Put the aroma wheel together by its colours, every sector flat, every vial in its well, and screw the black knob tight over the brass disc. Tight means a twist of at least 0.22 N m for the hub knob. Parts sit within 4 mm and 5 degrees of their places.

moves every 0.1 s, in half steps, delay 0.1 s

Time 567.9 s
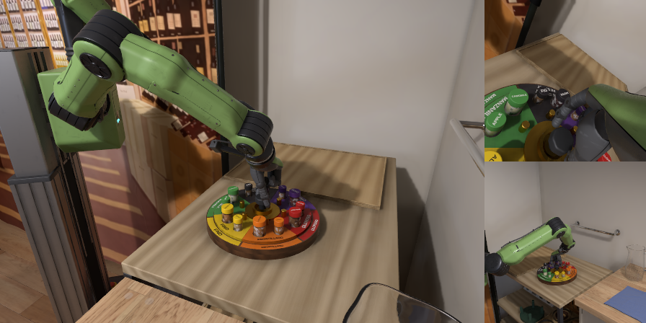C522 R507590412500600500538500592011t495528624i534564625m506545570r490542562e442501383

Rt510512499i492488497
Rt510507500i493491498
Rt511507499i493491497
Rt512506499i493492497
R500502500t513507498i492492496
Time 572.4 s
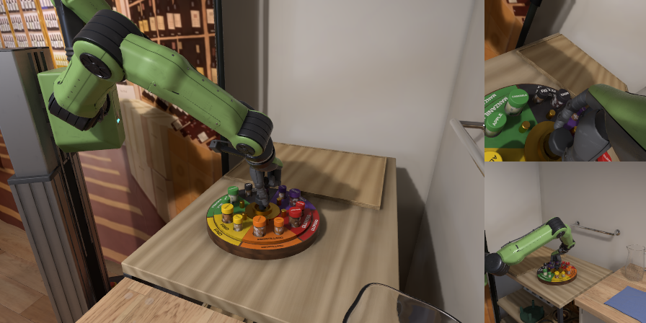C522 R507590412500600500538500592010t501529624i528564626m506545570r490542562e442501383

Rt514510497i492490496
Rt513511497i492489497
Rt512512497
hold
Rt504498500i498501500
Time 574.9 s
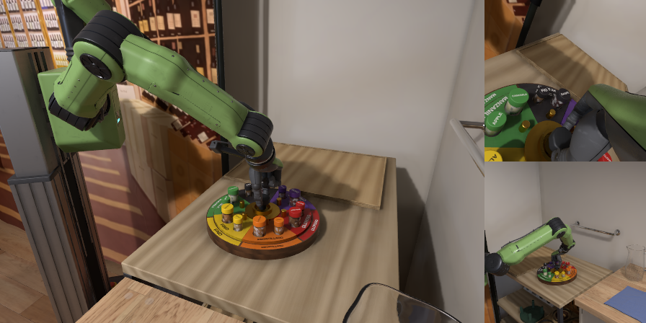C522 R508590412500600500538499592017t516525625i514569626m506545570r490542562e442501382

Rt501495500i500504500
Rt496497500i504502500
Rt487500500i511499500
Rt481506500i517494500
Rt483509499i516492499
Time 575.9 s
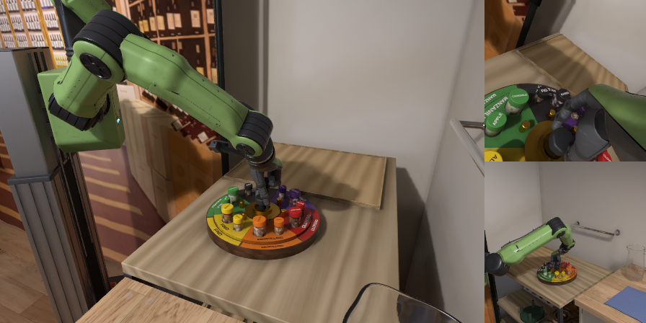C522 R507590412500600500538500592005t498533624i532561626m506545570r490542562e442501383

Rt511505499i494492497
Rt512506499i493492497
Rt513507498i492492496
Rt513508497i491491496
Rt514509497i491490496
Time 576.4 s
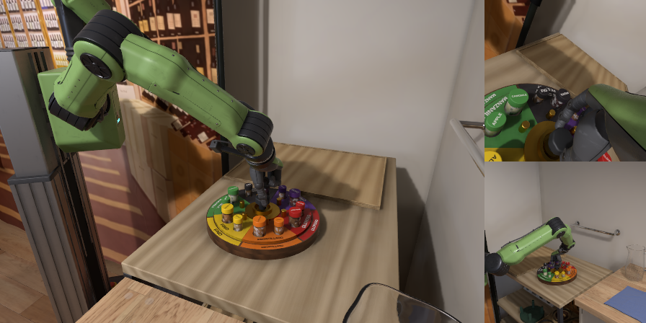C522 R508590412500600500538500592012t504528624i526566626m506545570r490542562e442501383

Rt513511497i492489497
Rt511512497
Rt506499500i497500500
Rt503497500i498502500
Rt502495500i499504500
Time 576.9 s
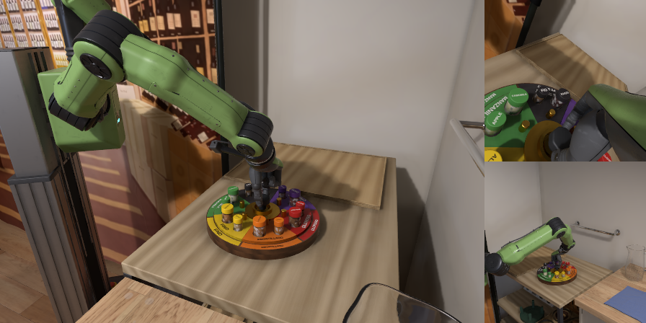C522 R508590412500600500538500592019t516524625i515570626m506545570r490542562e442501383

Rt499496499i501503499
Rt490499500i508501500
Rt483504500i515496500
Rt481508500i517492500
Rt488510500i511491500
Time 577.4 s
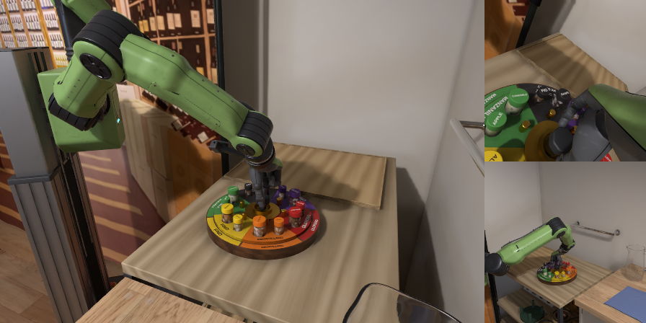C522 R507590412500600500538500592021t503522625i527571626m506545570r490542562e442501383

Rt499511500i502490499
Rt508513499i495488497
Rt510512499i492488497
Rt511507500i494491498
Ri493491497
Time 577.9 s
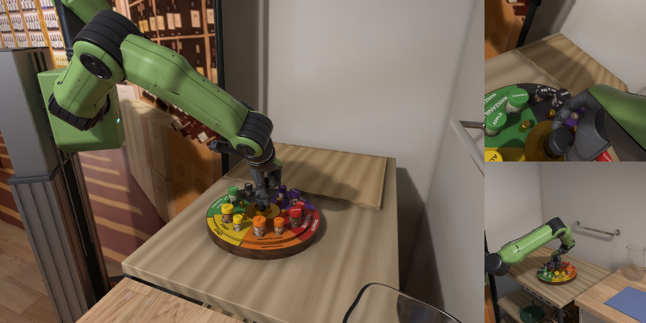C522 R507590412500600500538500592005t498533624i532561625m506545570r490542562e442501383

Rt512506499i493492497
R500502500t513507498i492492496
Rt514508497i491492496
Rt514509497i491491496
Rt513511497i492489497
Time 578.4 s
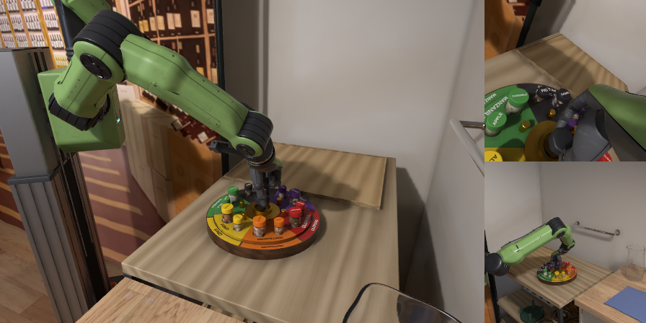C522 R507590412500600500538500592014t506527624i524567626m506545570r490542562e442501383

Rt512512497i495488497
hold
Rt504498500i498501500
Rt502495500i498504500
hold
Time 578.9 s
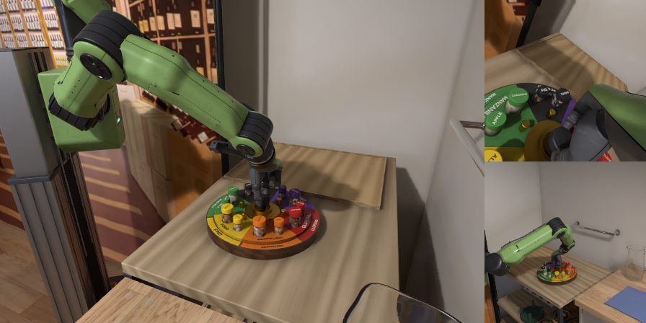C522 R508590412500600500538499592019t516524625i515570626m506545570r490542562e442501382

Rt495497500i505502500
Rt486501500i513498500
Rt481506500i518493500
Rt484509499i514492499
Rt494510499i505491499
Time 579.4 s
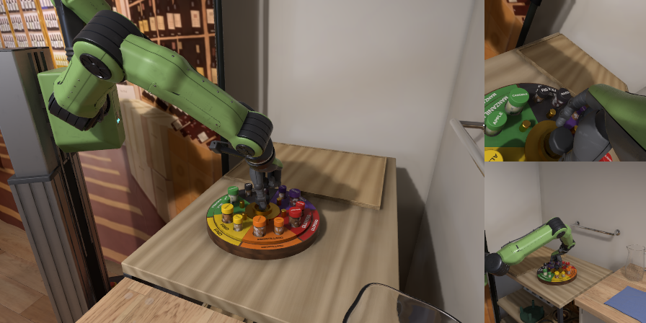C522 R507590412500600500539500592018t500523625i531568626m506545570r490542562e442501383

Rt504512499i497489498
Rt510513499i493487497
Rt511508500
Ri493491498
Rt511506499
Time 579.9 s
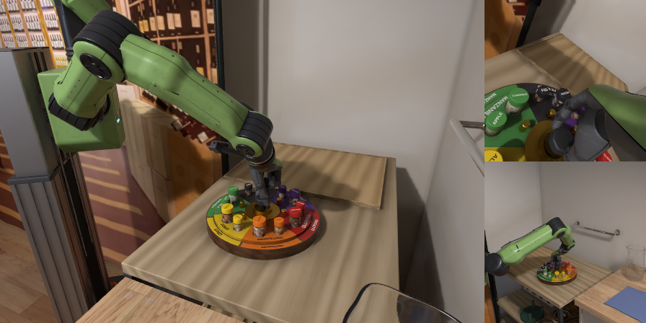C522 R507590412500600500539500592006t499532624i532561625m506545570r490542562e442501383

Rt512506499i492492497
Rt513507498i491492496
Rt514508498i491491496
Rt514510497i492490496
Rt513512497i493488497
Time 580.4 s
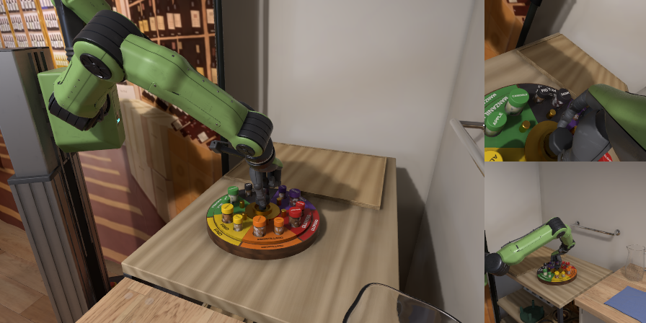C522 R507590412500600500538500592015t507526624i522567626m506545570r490542562e442501383

Rt511513497
Rt505499500i496500500
Rt503497499i498502499
Rt502495499i499504499
Rt497496500i502503500
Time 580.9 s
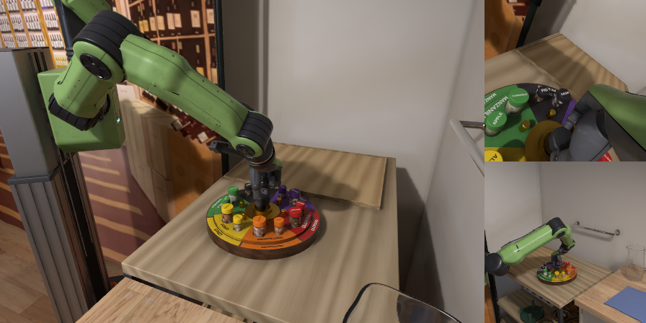C522 R507590412500600500538500592020t517523624i514571625m506545570r490542562e442501382

Rt489499500i510500500
Rt482505500i516495500
Rt482509500i517491500
Rt490510500i509491500
Rt501511500i500490499
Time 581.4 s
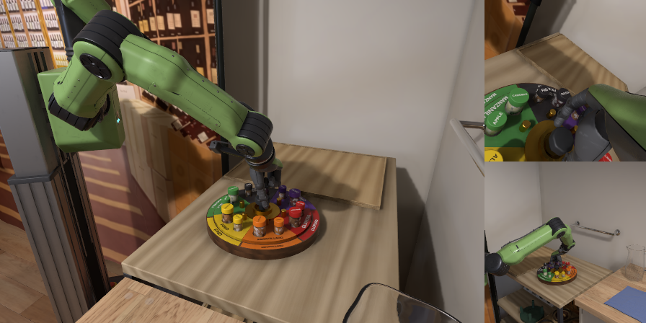C522 R507590412500600500539500592015t496525625i533567626m506545570r490542562e442501383

Rt509513499i494488497
Rt510512499i493488497
Rt511507499i494491497
Ri493491497
Rt512506499i492492497
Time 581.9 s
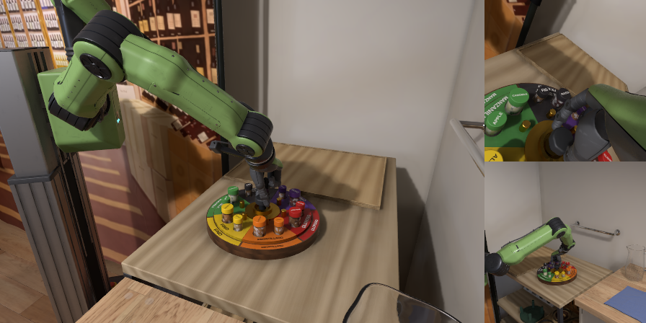C522 R507590412500600500538500592007t499532624i531562625m506545570r490542562e442501383

Rt513507498i491492496
Rt514508498i491491496
Rt514510497i492490496
Rt513511497i493488497
Rt512512497i495487497
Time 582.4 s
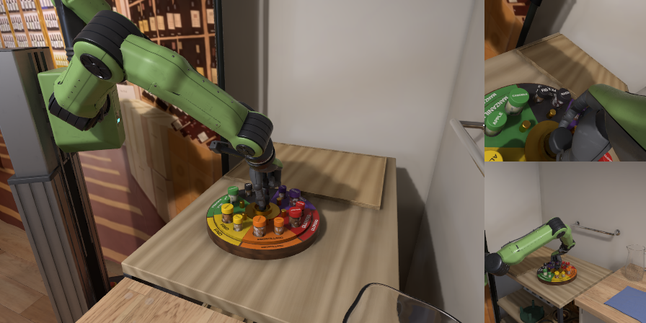C522 R507590412500600500538500592016t509525624i520568626m506545570r490542562e442501383

hold
Rt503498500i498501500
Rt502495500i499504500
Rt500495499
Rt492497499i506501499
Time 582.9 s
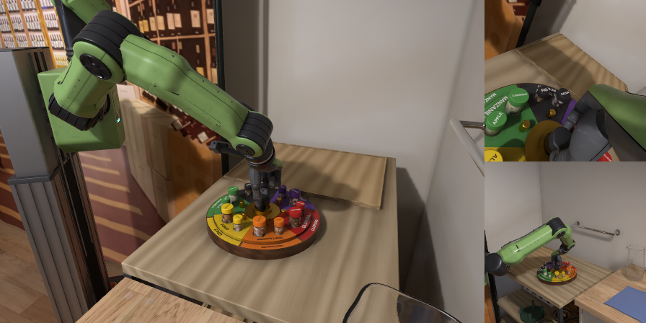C522 R507590412500600500538499592022t517522625i515572626m506545570r490542562e442501382

Rt484502500i514497500
Rt481508500i518493500
Rt487510500i513491500
Rt497510500i504490499
Rt506512500i496489498
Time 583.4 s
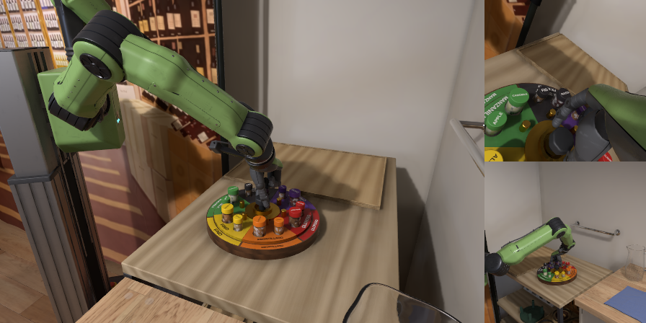C522 R507590412500600500539500592012t496528624i534565626m506545570r490542562e442501383

Rt509513499i492488497
Rt510508500i493491497
Rt511507499
Rt512507499i493492497
Rt513507498i492492496
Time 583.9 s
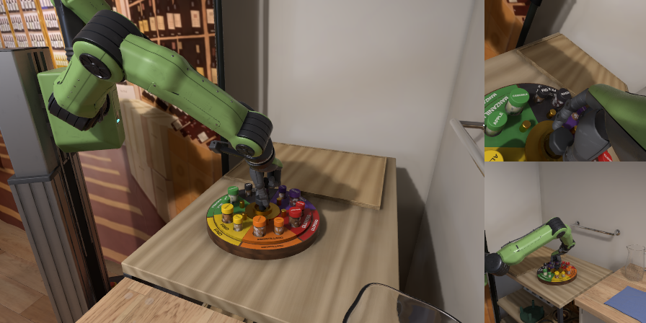C522 R507590412500600500538500592008t500531624i531562626m506545570r490542562e442501383

Rt513508497i491492496
Rt513509497i491491496
Rt513511497i492489497
Rt512512497i494488497
hold
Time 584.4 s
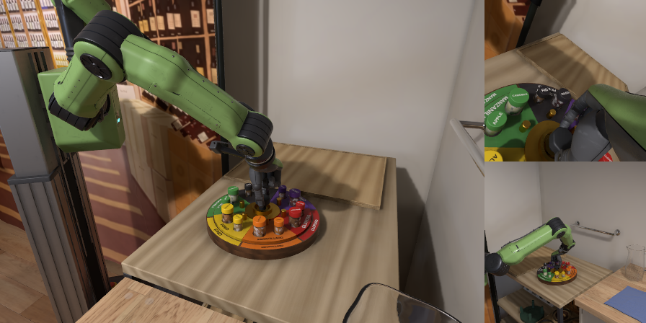C522 R507590412500600500538500592017t512525624i518569626m506545570r490542562e442501383

Rt503499500i497500500
Rt502496500i498503500
Rt501495500i499504500
Rt496496499i504502499
Rt487500500i511499500
